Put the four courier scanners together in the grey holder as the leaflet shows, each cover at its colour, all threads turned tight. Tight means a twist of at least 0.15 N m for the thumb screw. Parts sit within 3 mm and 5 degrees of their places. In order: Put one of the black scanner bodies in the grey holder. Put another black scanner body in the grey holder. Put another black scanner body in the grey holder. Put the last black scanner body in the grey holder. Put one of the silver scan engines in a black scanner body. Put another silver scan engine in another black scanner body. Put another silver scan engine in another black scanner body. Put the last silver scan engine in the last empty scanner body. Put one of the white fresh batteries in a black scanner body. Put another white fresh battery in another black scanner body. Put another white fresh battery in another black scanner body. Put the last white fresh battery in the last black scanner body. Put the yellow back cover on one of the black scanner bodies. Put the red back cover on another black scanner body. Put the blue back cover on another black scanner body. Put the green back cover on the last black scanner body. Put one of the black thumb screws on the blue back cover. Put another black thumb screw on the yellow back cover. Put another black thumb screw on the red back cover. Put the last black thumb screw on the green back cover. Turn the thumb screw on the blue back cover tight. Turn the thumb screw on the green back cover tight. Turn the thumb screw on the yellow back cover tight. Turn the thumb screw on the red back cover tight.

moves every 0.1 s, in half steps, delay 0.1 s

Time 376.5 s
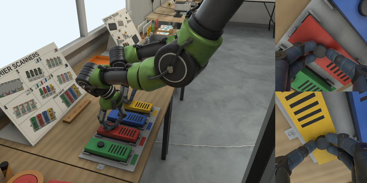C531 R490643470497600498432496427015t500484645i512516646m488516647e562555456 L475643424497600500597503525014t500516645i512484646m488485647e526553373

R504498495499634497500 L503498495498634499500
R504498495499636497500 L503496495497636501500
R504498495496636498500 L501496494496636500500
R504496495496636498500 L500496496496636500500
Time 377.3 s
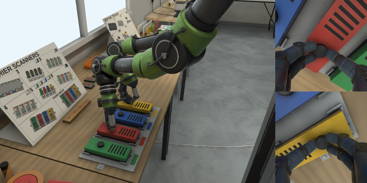C531 R490643469499600503436497577015t500484645i512516646m488516647e557553463 L474643423501600503513503401014t500516645i512484646m488485646e526549383

R500498496497636501500 L497496496498638504500
R499498497499638502500 L498496499498638504500
R497498496499638502500 L496498500501636503500
R497498496499638502500 L495498502501636503500
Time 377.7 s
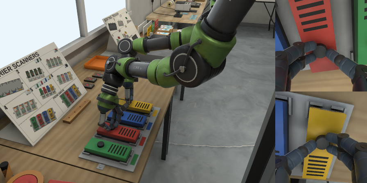C531 R489643469503600503526496596015t500484645i512516646m488516647e571558461 L474643423504600502426504433014t500516645i512484646m488485646e538556373

R496498498498634504500 L495498502501634503500
R498500499500626504500 L498498504502628505500
R502500501500612504500 L503498504503612504500
R502500501500574504500 L504498502503574504500
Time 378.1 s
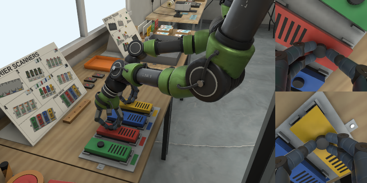C531 R489643469504600501583496556015t500484645i512515646m488515647e580560459 L473643423504600499400504498014t500516645i512484646m488485646e544559366

R503498499500536504500
L500498500503510504500
hold
hold
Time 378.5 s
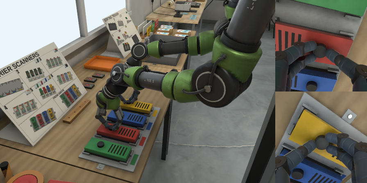C531 R489643469503600500594497534015t500484645i512515646m488515647e584560457 L473643424503600499402503521014t500516645i512484646m488485646e547560362

Rt500508498i500494498m500493498 Lt500493498i500506498m500506498
Rt500503499i500498499m500498499 L503498499t500498499i500502499m500502499
Rt500499500i500501500m500501500 Lt500501500i500499500m500499500
Rt500498500i500502500m500502500 Lt500502500i500498500m500498500
R503496499t500497500i500503500m500503500 L503496499t500503500i500497500m500497500
R501494498500496500500t500496500i500504500m500504500 L503494499500496500500t500504500i500496500m500496500
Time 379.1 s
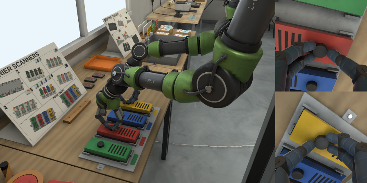C531 R489643469502600500594498535019t500481646i512517646m488517647e585561457 L473643424502600499402502521019t500518645i512482646m488483647e547560362

R499492497500468500500t500494500i500507500m500507500 L499490497500468500500t500506500i500494500m500493500
R497490496500434500500 L497490496500434500500
R500492496500400500500 L497492496500400500500
R502494496500380500500 L500496496500380500500
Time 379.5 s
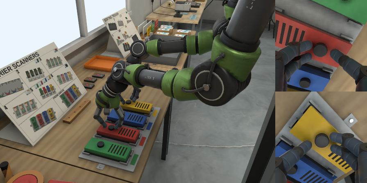C531 R489642468503600502576497564032t500475646i512523646m488524647e581560458 L473641423503600501401503487031t500524645i512476646m488476647e545559365

R504496497499370502500 L503498495500370500500t500501501
R505498498497366501500 L505498494498366499500
R507498499498366499500 L507498495498366499500
R507498499498366499500 L506498496498366499500
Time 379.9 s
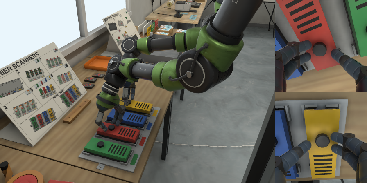C531 R489642468500600503515498599033t500475646i512524646m488524647e573558461 L473642423502600503434503425032t500525646i512476646m488476647e539557372

R507498499500366500500 L506498496498366499500
R507498499501366498500 L505498498499366497500
R504498500501366498500 L507498499499366497500
R504496502501366498500 L507498499499366497500
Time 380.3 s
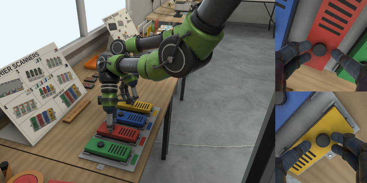C531 R490642468497600501436497576033t500475646i512524646m488524647e561555463 L474642423499600503513503401032t500526646i512476646m488476647e529551381

R503498504501366498500 L506498501501366498500
R505498504503366499500 L506498501501366498500
R503498504503366499500 L505496503501364498500
R503496504502364501500 L506496501501364498500
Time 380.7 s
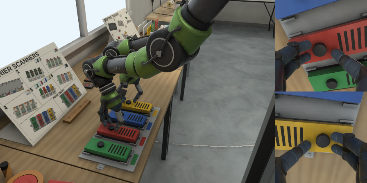C531 R490642469497600499400497503033t500475646i512524646m488524647e554552461 L475642423497600501583503444032t500526646i512476646m488476647e522548382

R501496503502364501500 L504496502503366499500
R501498503502366501500 L504498502503366499500
R499498502502366501500 L503498504503366499500
R499498502502366501500 L501498503502366501500
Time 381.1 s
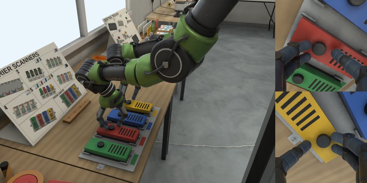C531 R490641470499600496440496420033t500475646i512524646m488524647e562555456 L475641424498600497594503535032t500526646i512476646m488476647e526552373

R497498501501366503500 L498498504504366502500
R496498500501366503500 L497498505504366502500
R496498500500366504500 L497498505504364502500
R494498499500366504500 L496500505501366503500
